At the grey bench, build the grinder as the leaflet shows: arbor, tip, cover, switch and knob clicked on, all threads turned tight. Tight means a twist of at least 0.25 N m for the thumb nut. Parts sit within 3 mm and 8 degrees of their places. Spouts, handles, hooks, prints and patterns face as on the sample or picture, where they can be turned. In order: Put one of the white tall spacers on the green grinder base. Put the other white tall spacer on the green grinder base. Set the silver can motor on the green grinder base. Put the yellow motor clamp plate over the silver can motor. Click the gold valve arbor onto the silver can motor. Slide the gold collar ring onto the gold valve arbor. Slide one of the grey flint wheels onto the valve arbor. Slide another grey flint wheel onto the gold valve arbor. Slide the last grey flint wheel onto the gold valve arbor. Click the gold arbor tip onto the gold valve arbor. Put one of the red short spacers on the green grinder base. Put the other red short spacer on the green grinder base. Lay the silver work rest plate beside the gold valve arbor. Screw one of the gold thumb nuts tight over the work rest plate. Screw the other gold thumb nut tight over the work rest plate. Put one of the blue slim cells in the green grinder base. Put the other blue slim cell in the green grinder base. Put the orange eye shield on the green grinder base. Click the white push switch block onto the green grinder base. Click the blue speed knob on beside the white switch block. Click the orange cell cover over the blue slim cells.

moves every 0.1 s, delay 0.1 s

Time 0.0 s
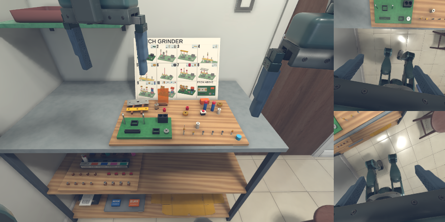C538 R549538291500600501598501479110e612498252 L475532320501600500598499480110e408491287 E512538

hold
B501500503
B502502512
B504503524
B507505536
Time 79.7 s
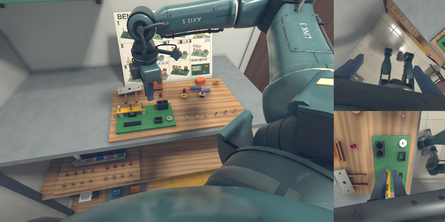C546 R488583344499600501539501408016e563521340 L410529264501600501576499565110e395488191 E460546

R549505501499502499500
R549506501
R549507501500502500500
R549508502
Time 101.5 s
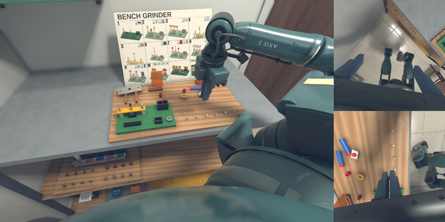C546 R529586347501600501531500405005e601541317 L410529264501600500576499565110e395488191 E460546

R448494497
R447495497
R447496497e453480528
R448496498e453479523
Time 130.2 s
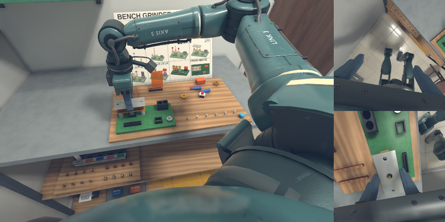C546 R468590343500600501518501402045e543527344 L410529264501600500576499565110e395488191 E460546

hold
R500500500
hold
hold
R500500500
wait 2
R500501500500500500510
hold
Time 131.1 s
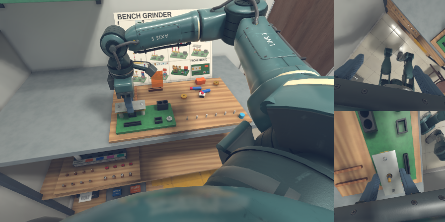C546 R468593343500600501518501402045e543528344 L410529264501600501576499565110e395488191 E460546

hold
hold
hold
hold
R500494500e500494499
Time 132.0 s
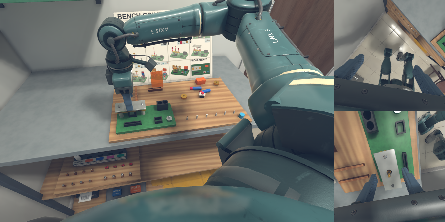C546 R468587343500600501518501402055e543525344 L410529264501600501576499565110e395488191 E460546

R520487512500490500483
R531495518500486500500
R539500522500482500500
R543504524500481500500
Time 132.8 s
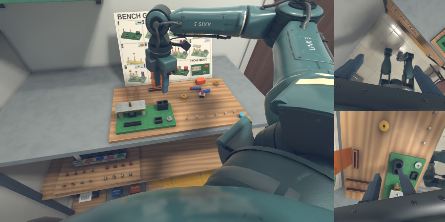C546 R497586360500600501560501420038e568528340 L410529264501600501576499565110e395488191 E460546

R540518522500481500500
R536522521500481499500
R531526518500482499500
R521525512500486500500
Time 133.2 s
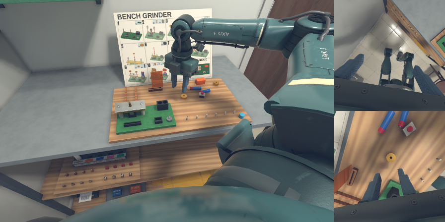C546 R514594369500600500580500440038e580534335 L410529264501600501576499565110e395488191 E460546

R510520506501490500500
R503513502
R501506500
R500502500500500500500
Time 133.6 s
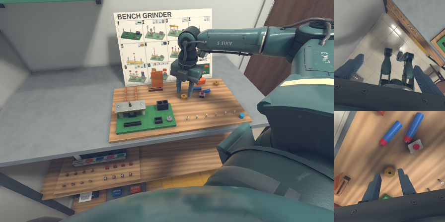C546 R518602371501600501587500450038e582536333 L410529264501600501576499565110e395488191 E460546

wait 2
R500500500
R500501500
R500504500
R500507500
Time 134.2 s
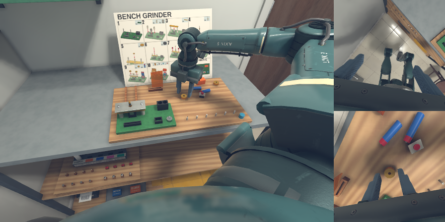C546 R518603371500600501587500450038e582536333 L410529264501600501576499565110e395488191 E460546

R500508500
R500508499
R500506499
R499504500
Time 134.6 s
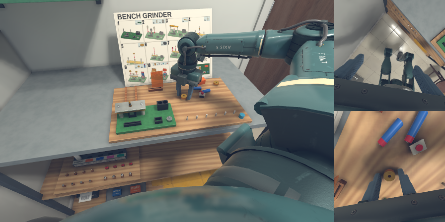C546 R518606371501600501587500450038e582537333 L410529264501600501576499565110e395488191 E460546

hold
hold
R500500500500500500462
hold
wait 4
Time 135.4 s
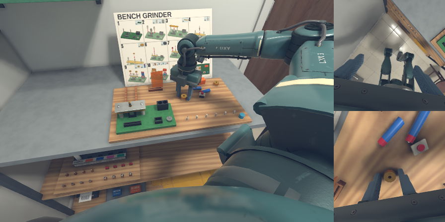C546 R518607371501600501587500450038e582537334 L410529264501600501576499565110e395488191 E460546

hold
hold
hold
hold
R500496500
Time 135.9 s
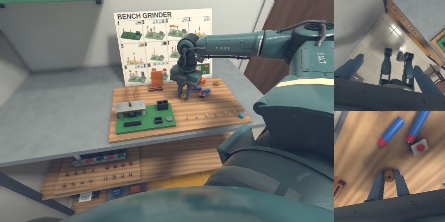C546 R518607371501600501587500450023e582537334 L410529264501600501576499565110e395488191 E460546

R500492500
R498486499
R493481496
R482474491e492489504
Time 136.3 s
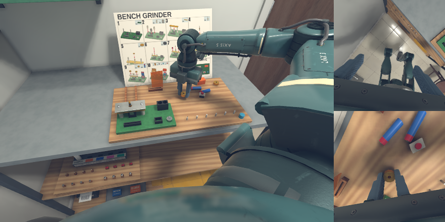C546 R517602371500600501587500450023e582537333 L410529264501600500576499565110e395488191 E460546

R471471486
R463473482
R459477479
R457481478
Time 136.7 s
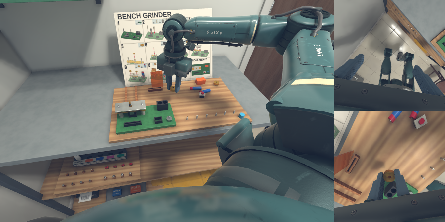C546 R504591364500600501586500450023e576532337 L410529264501600500576499565110e395488191 E460546

R456483478
R455486477
R455489477e461486508
R454493477e459487506
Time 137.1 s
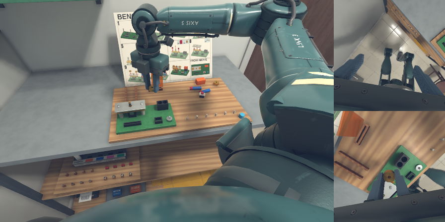C546 R485584354501600501587500450023e561528342 L410529264501600500576499565110e395488191 E460546

R454495477
R455500478
R459505480
R471510485
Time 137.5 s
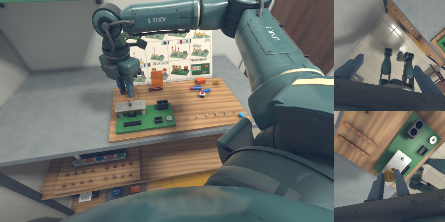C546 R465582345500600501587500450023e542523344 L410528264501600500576499565110e395488191 E460546

R484513492
R493510497
R498506499
R500503500
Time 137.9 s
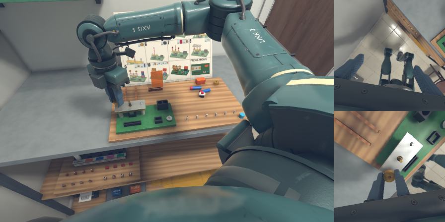C546 R458587341500600501586500450023e533525344 L410528264501600500576499565110e395488191 E460546

hold
R500501500
hold
R500500500
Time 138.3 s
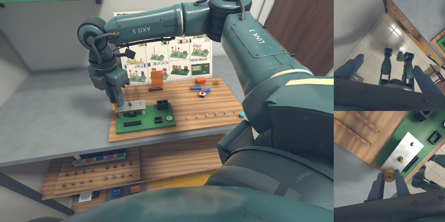C546 R458588341500600501587500450023e533525344 L410528264501600501576499565110e395488191 E460546

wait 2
R501501500
R501502500
R500504500
R500505500
hold
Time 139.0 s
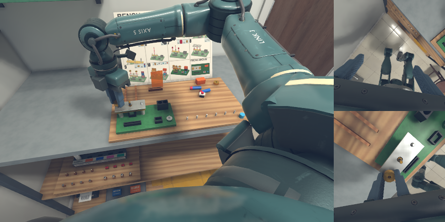C546 R458588341500600501587500450023e533526344 L410528264501600501576499565110e395488191 E460546

hold
R500500500
hold
R500500500500501500500
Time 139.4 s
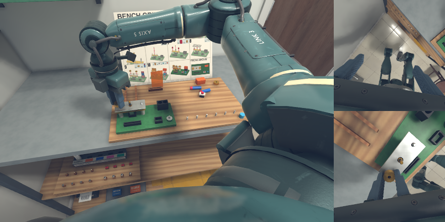C546 R458589341500600501587501450023e533526344 L410528264501600501576499565110e395488191 E460546

R500500500500508500500
R500501500499518500500
R500501500500534500500
R500501500500547500500e499494499
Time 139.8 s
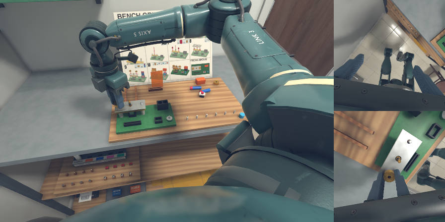C546 R458589341500600501575501434023e533526344 L410528264501600501576499565110e395488191 E460546

R500501500500553500500
R500501500500555500500
R500501500500556500500
R500501500500555500500
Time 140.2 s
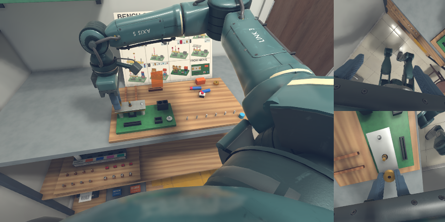C546 R458590341500600501506501400023e533524344 L410529264501600501576499565110e395488191 E460546

R500501500500555500500e500495499
R500501500500555500500
R500501500500555500500
R500501500500555500500e501495499
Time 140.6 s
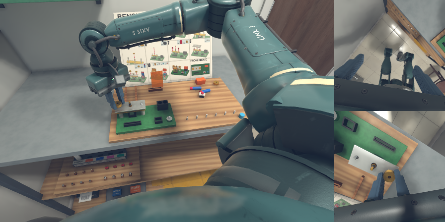C546 R458590341500600501431501428023e532523343 L410529264501600501576499565110e395488191 E460546

R500501499500555500500
R500501499501555500500
R500501499501555500500e499493498
R500501499500555500500
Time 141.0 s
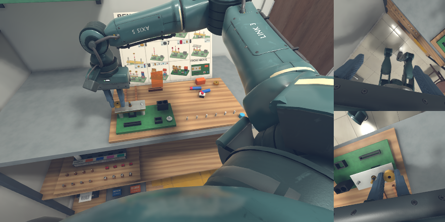C546 R458590341500600501400500502023e532521343 L410529264501600500576499565110e395488191 E460546

R500501499500555500500
R500501499500555500500
R500501499500555500500
R500501499500552500500e498491497
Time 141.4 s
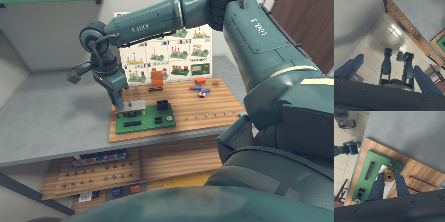C546 R458590341500600500433500574023e532518342 L410529264501600500576499565110e395488191 E460546

R500501499500533500500
hold
hold
hold
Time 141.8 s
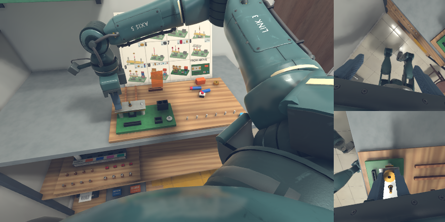C546 R458590341500600501467499594023e531516341 L410529264501600500576499565110e395488191 E460546

R500501499500500499510
hold
hold
hold
R500499501500495501500
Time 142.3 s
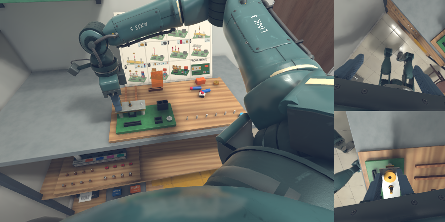C546 R458590341500600500467500595033e531516341 L410529264501600501576499565110e395488191 E460546

R500499501500487501500
R500500500500474500500
R500500500500459500500
R500500500500449500500
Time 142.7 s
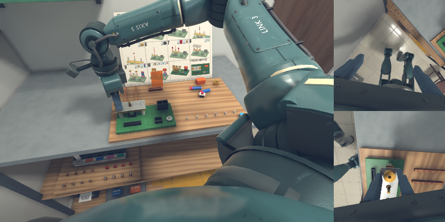C546 R458590341500600500449500586033e531517342 L410529264501600501576499565110e395488191 E460546

R500500500500446500500
R500500500500445500500
R500500500500444500500e501503501
R500500500500445500500
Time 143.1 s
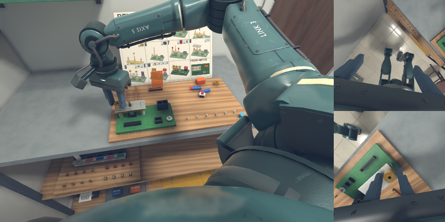C546 R458590341500600501403500524033e532520343 L410529264501600501576499565110e395488191 E460546

R500500500500445500500
R500500500500445500500
R500500500500445500500
R500500500500445500500e502504501
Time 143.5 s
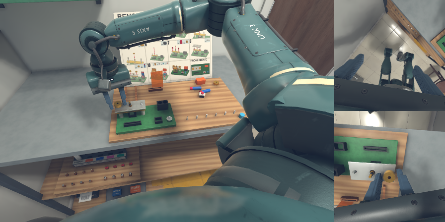C546 R458590341500600501416501445033e532522343 L410529264501600501576499565110e395488191 E460546

R500500501500445500500
R500500501500445500500
R500500500499444500500e502503501
R500500500499445500500
